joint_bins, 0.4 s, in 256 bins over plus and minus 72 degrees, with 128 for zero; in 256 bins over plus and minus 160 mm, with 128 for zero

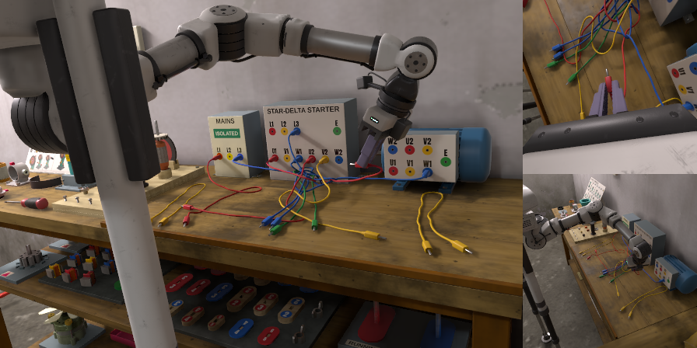R joints 20 108 109 82 79 102 21, 596 -406 117, 23 44 -87, 88 -47 0, 10. Torso joints 572. Base. Camera -287 -426 343, 93 26 -26, 24 -97 -11

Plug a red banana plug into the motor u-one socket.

121 129 125 140 149 114 169 0 128 128 128 128
